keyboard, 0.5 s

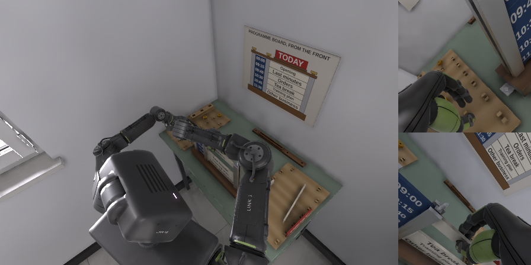R -20 738 579, 19 97 -12, 79 -7 61, 2, tips 15 39 124, 24 56 125, 6 56 125, -10 43 56, -22 42 51. L -186 873 802, 0 100 0, -91 0 -42, 16, tips 15 -31 124, 23 -62 126, 6 -62 126, -10 -40 66, -21 -39 59. Base. Camera 939, -9 73 67, 99 12 0

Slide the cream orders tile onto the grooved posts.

R> f47 x2 index 0 1 1
